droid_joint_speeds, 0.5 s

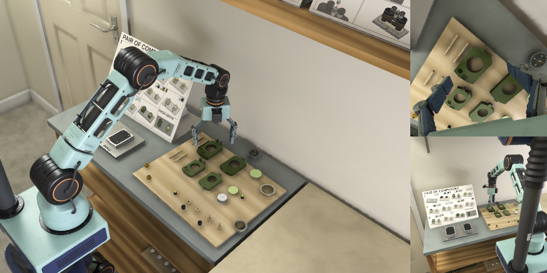R joints 3 44 4 79 -4 57 -53, 616 -9 67, 0 0 -100, 81 -59 0, 119. Torso joints 352. Base. Camera -271 -859 1147, 53 54 -65, 72 -69 2

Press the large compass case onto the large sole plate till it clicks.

[0.07, 0.01, 0.14, 0.01, -0.12, 0.00, -0.50, 0.14, 0.000, 0.000, 0.000, 0.000]
